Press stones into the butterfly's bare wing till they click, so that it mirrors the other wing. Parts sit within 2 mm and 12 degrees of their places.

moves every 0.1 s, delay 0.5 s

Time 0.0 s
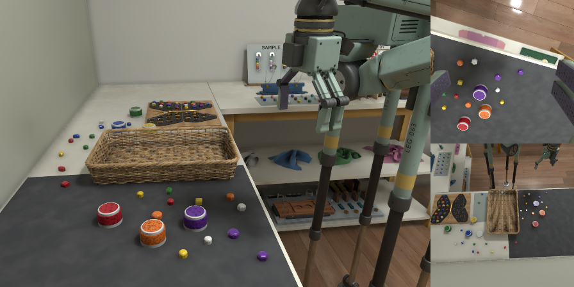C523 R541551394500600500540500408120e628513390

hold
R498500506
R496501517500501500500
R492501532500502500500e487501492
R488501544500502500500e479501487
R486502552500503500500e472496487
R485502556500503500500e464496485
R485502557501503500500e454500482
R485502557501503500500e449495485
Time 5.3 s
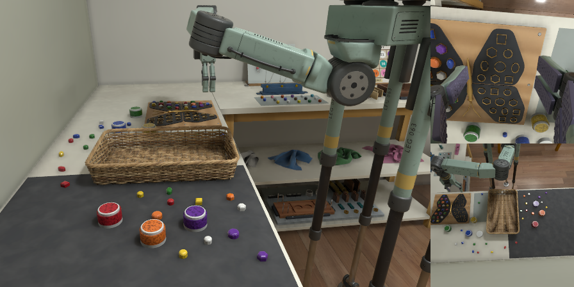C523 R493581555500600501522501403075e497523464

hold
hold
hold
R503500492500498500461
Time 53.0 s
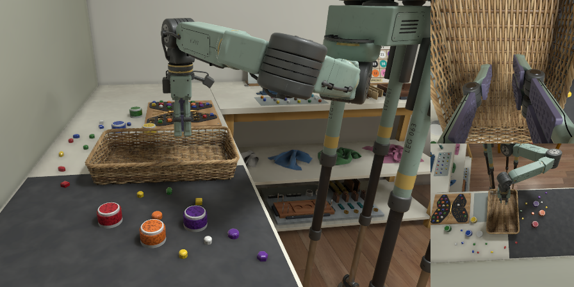C523 R480582460500600501508501400027e534527388

R513521451
R510533462
R506535478
R502530490499501500500
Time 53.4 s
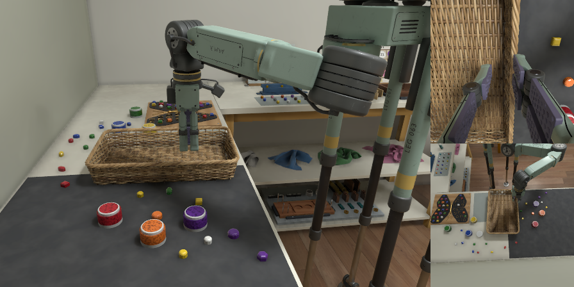C523 R486582434500600501507501400027e558532375

R500517498
R500506500
R500500501
hold
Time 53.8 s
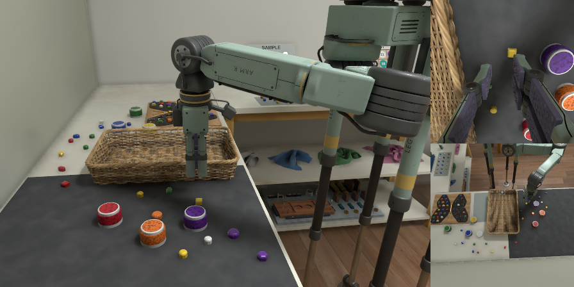C523 R491589417500600501506501400027e569537372

R500501500
R500507500500501500500
R501514500500502500500
R500517500
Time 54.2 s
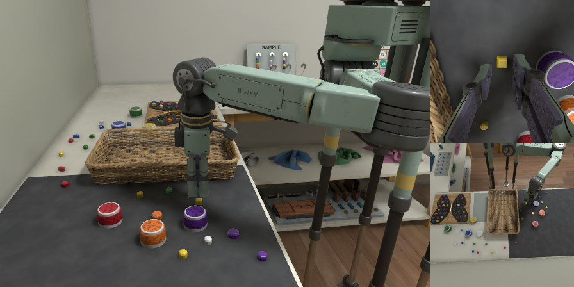C523 R491598414500600500505500400027e571541371

R500514500
R500508500
R500504500
R500501500
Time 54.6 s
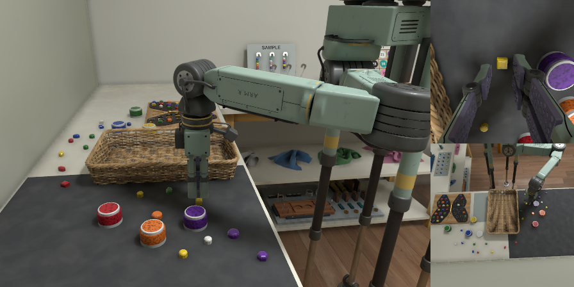C523 R491599414500600500504500400027e571542371

hold
R500500500500500500473
hold
hold
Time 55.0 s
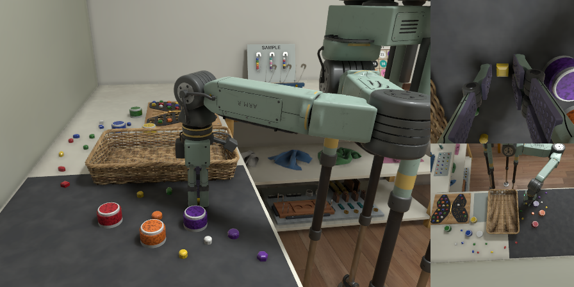C523 R491604414500600500503500400027e571545371

hold
hold
hold
hold
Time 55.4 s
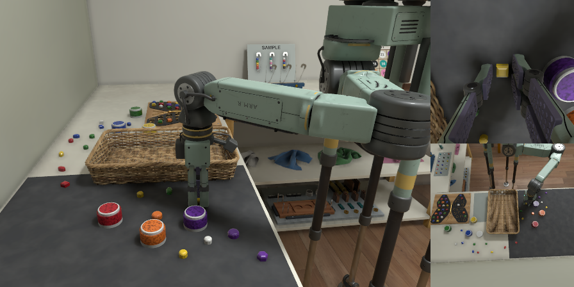C523 R491604414500600500503500400022e571545371

hold
R500489501
R500476502
R497462508
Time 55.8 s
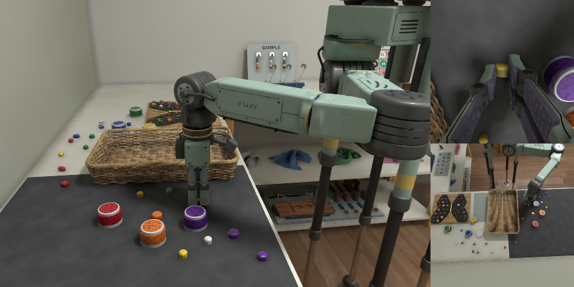C523 R491604414500600500503500400014e571545371

R493455517
R488459531500499500500
R484470542
R481482550500499499500
R480491553501499500500
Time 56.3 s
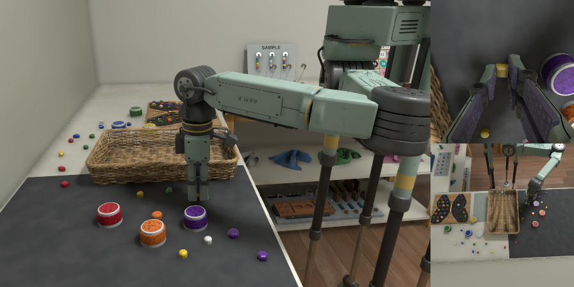C523 R491600414500600500503500400014e571542371

R480497554501499500500
R479499555
R479500556500499500500
R479500556
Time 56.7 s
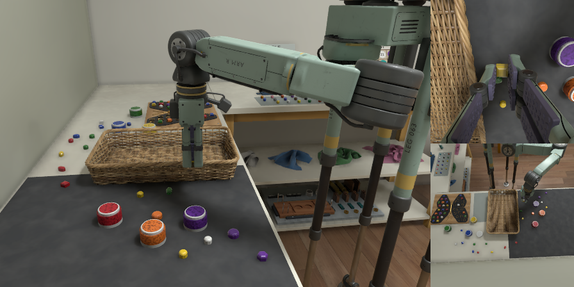C523 R486583428500600499505499400014e556531376

R480500555501499501500
R480500555501499501500
R480500554500499501500
R479500555500499501500
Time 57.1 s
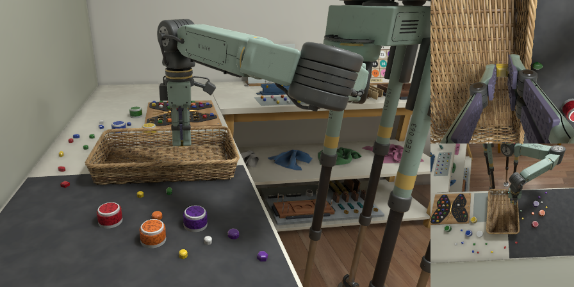C523 R478581451501600500506500400014e536528386

R479500555
R480500554501499501500
R480500554
R479500555500499500500
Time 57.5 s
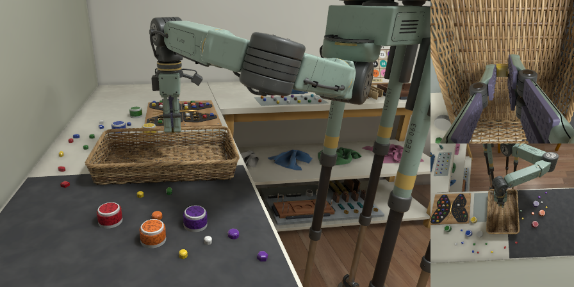C523 R469581473501600500507500400014e519526402

R479500554500498500500
R479500554
R479500555
R479501553500499502500
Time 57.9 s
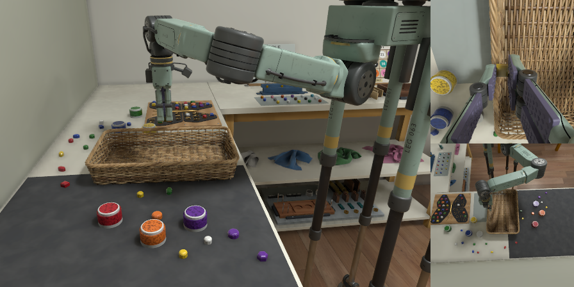C523 R461581496500600500509500400014e505526421

R479503553
R480508552501499501500
R482521545
R485534537501499501500
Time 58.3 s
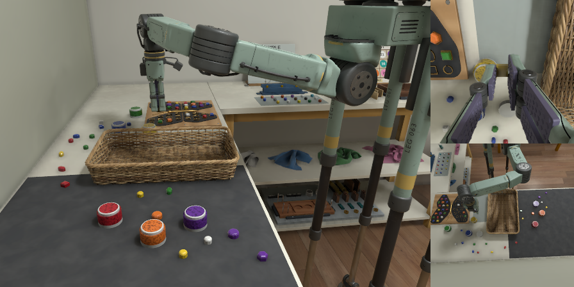C523 R452581519501600500511499401014e497527445

R490536522
R495530508500499501500
R498518501
hold
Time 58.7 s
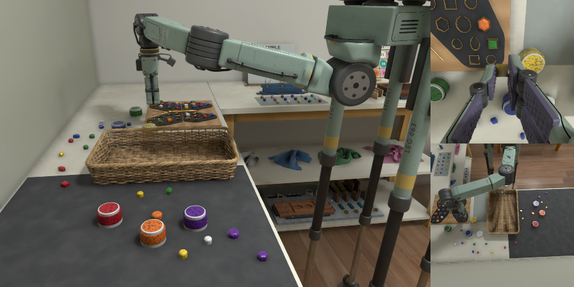C523 R445582538501600500512499401014e495529464

hold
hold
R500505499
R500511499
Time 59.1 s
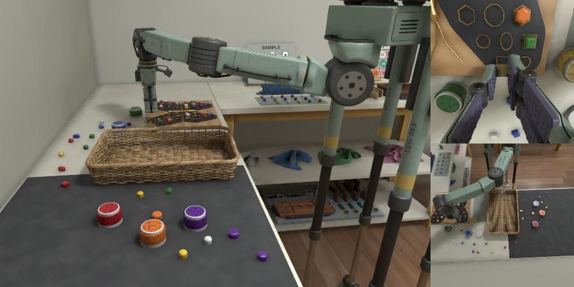C523 R441596549500600500513500401014e496538477

R500512499
R500509499
R500510499
R500513500
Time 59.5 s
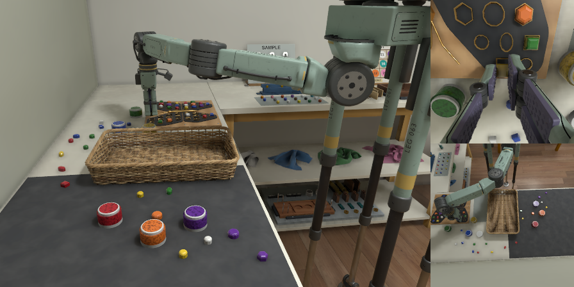C523 R441597549500600500513500401014e495538477

R500513499
R500512499
R500508499
R500503499
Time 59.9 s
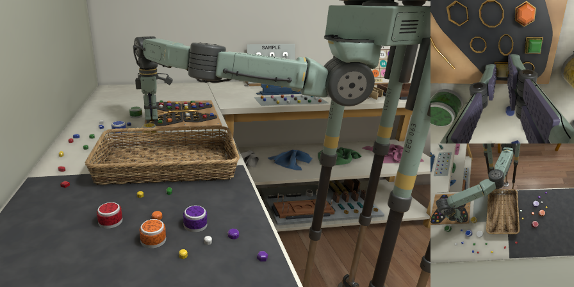C523 R441601549500600500513500401014e495540476

R500502499
hold
hold
R500502499500500500510
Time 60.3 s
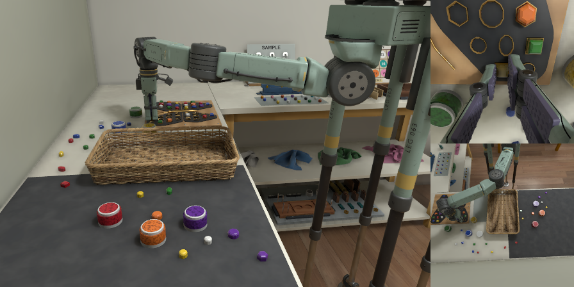C523 R441601549500600500513500401014e495540476

R500502499500500500505
hold
hold
hold
hold
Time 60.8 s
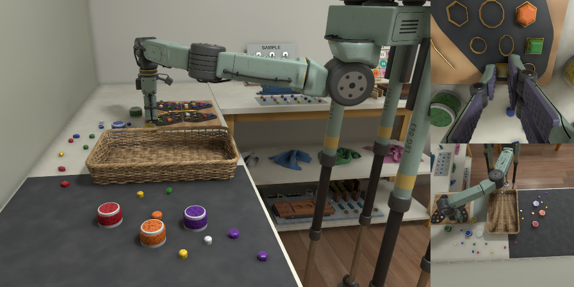C523 R441601549500600500513500401015e495540476

R499489500500498500500
R500477499500495500505
R502462491500489500500
R505457480500485500500
R508462464500482500500
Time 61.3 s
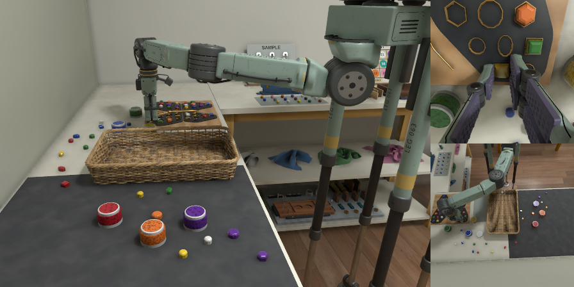C523 R441602548500600500513500401019e495540476

R512475454500482500500
R514487445500482499500
R515495444500483499500
R514499443499482499500
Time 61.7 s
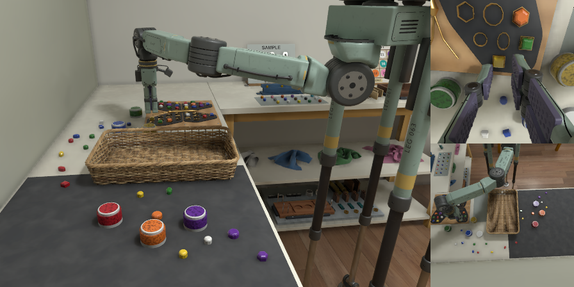C523 R442589545500600500527500404024e495533471

R515501442499482499500
R515501442500482499500
R515501444500482499500
R514500443500482499500e525491451
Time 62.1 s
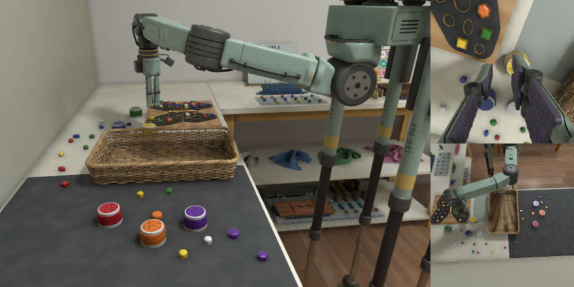C523 R447582527499600501547501412024e496528454

R515500443500482499500
R515500442500482499500
R515501443500482499500
R514501443500482499500
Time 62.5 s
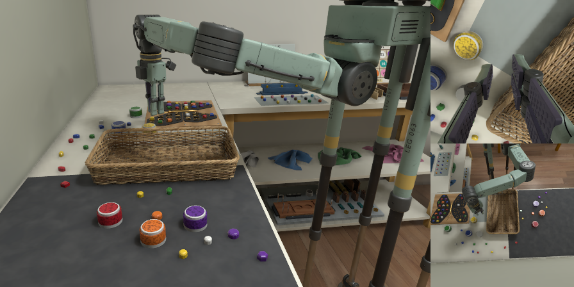C523 R453581504499600500568501427024e502525431

R514500444499483499500
R514500443499483499500
R514500443500482500500
R515501442500482500500
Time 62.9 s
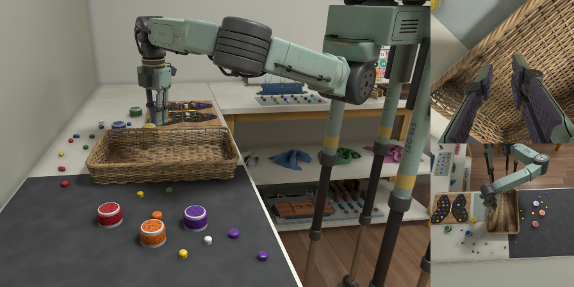C523 R459581480499600500584501447024e513522411

R515500444500482500500
R515500443499482499500
R514501447499483499500
R510508462500485499500
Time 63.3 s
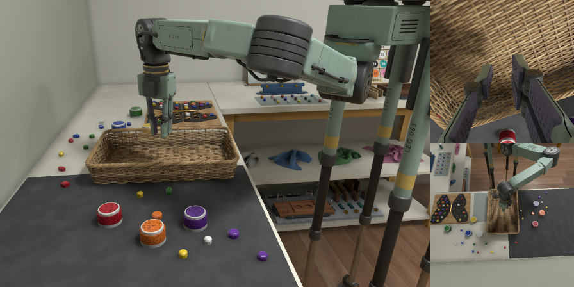C523 R465582457500600500595500469024e527520396

R505514478500488500500
R502512492
R500505498499498500500
R500500500
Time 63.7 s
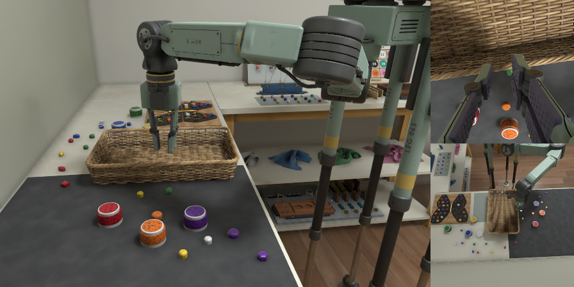C523 R471582433500600500600500494024e544520384

hold
hold
R500500500500501500500
hold
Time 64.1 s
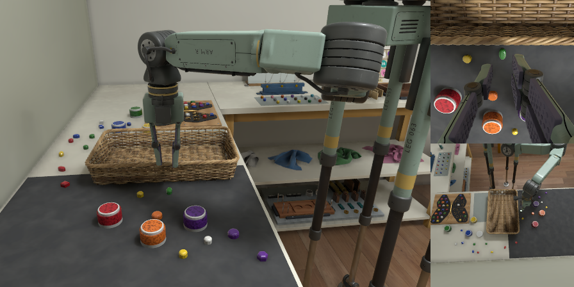C523 R473586425500600500600500508024e551522380

R500501500500502500500
R500501500500502500500
R500502500500502500500
R500504499
R500516499500501500500
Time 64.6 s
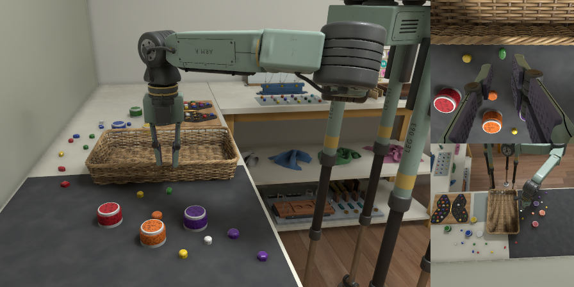C523 R473586425500600500600500508024e551522380

R500528500
R500536501
R500535500
R501527500
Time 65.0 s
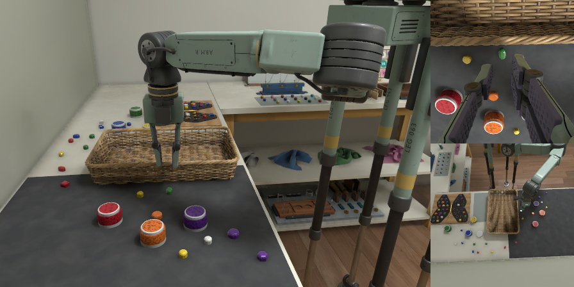C523 R473586425500600500600500506024e551522380

R500516500
R500509500
R500504500
R500501500
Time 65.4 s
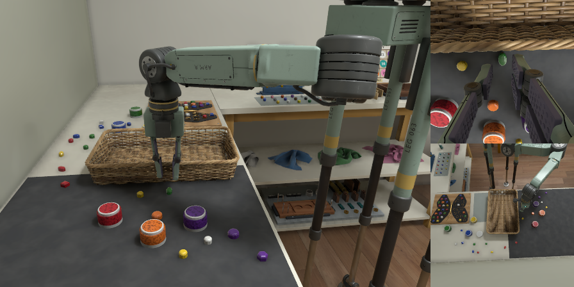C523 R473598425500600500600500505024e550528379

hold
R500500500500500500475
hold
hold
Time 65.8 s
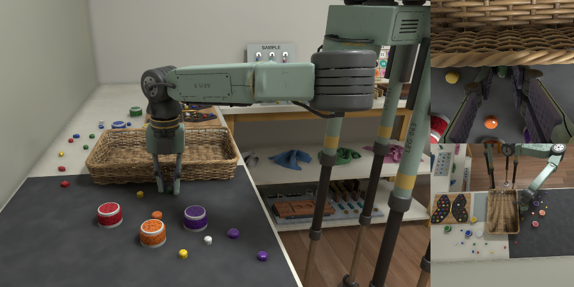C523 R473604425500600500600500505024e550530379

hold
hold
hold
hold
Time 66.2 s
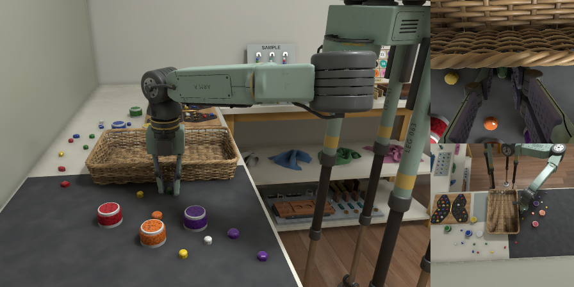C523 R473604425500600500600500505022e550531379

hold
R500480500
R500461500
R500453500500501500500
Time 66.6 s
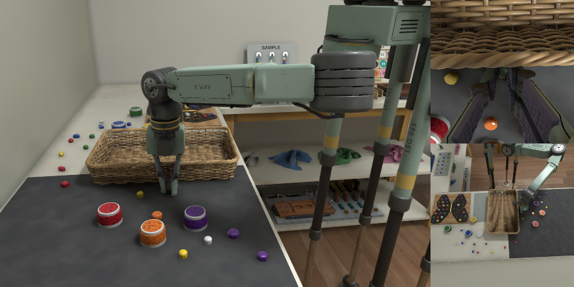C523 R473604425500600500600500505012e550531379

R500458503500503499500
R501467517500508499500
R503476534500514500500
R504488548500517500500
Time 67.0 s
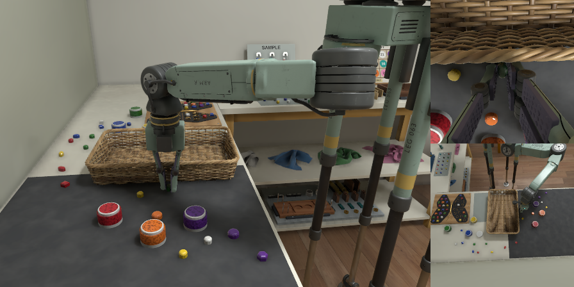C523 R473597425500600500600500505012e551527379

R504496554500518500500
R505500559500518500500
R505500560501518500500
R505500559501518500500
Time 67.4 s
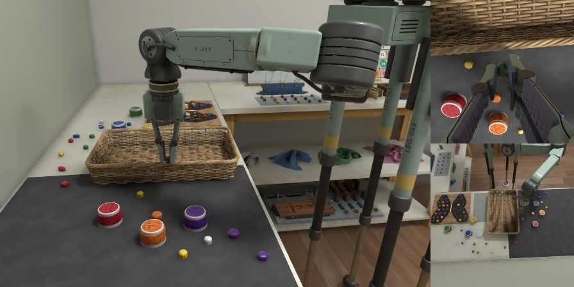C523 R473582432500600500600500494012e549520382

R505500559501518500500
R505500558500517500500
R505500559500517500500
R505500559500518500500
